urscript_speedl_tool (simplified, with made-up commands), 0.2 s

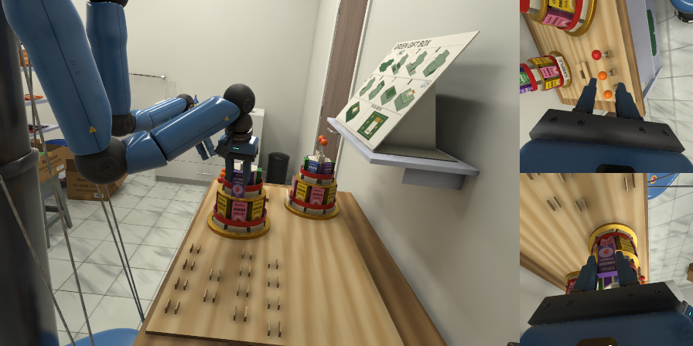R -25 306 821, 6 96 27, -98 0 20, 35. L -163 371 1219, 52 81 -27, -68 58 45, 36. Base. Camera 523, 4 33 94, 99 -11 0

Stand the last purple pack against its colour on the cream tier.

right: speedl(in_tool([-0.051, -0.045, -0.030, -0.16, -0.03, -0.69]), a=5)
right: rq_move(168)
left: speedl(in_tool([0.000, 0.000, 0.000, 0.00, 0.00, 0.00]), a=5)
left: rq_move(158)
set_base([0.000, 0.000, 0.00])
